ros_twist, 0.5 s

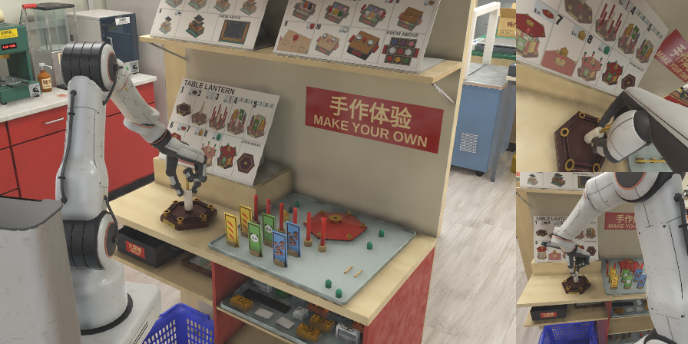R 658 -4 104, -1 0 -100, 67 -74 -1, 12, tips 22 43 176, 22 90 178, 9 62 105, -14 57 94, -31 56 84. Base. Camera -814 -572 831, 90 21 -39, 22 -97 0

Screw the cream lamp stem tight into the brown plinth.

twist: {linear: {x: 0.000, y: 0.000, z: 0.000}, angular: {x: 0.00, y: 0.00, z: 0.00}}
gripper: {position: 0.000}
thumb: {thumb_x: 0.004, thumb_y: 0.056, thumb_z: -0.020}
index: {index_x: 0.009, index_y: -0.057, index_z: -0.022}
middle: {middle_x: 0.000, middle_y: 0.000, middle_z: -0.009}
ring: {ring_x: 0.000, ring_y: 0.000, ring_z: -0.006}
little: {little_x: 0.001, little_y: 0.002, little_z: -0.007}
cmd_vel: {linear: {x: 0.000, y: 0.000}, angular: {z: 0.000}}
